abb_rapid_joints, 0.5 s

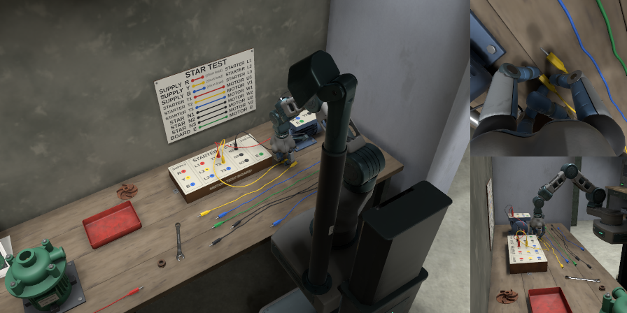R joints 65 -71 45 97 6 37 -99, 549 -138 778, 2 -8 -100, -19 98 -8, 0, tips 0 -37 159, 16 0 158, 0 -23 98, -13 0 155. Torso joints 571. Base. Camera -532 624 2006, 67 -32 -67, -49 -87 -7
MoveAbsJ [65.0,-70.6,45.3,96.6,5.8,37.5,-99.1], vmax, fine, tool0;
g_MoveTo 0.0;
Set_thumb [0.0,-36.6,158.9];
Set_index [16.0,0.0,157.7];
Set_middle [0.0,-23.4,97.9];
Set_ring [-13.3,0.0,155.4];
Set_torso [570.7];
Set_base [0.0,0.0,0.0];

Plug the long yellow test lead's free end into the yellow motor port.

MoveAbsJ [65.0,-70.5,45.8,96.4,5.5,37.1,-99.0], vmax, fine, tool0;
g_MoveTo 0.2;
Set_thumb [0.0,-36.3,157.1];
Set_index [12.2,0.0,156.0];
Set_middle [0.0,-23.9,97.9];
Set_ring [-6.6,0.0,152.3];
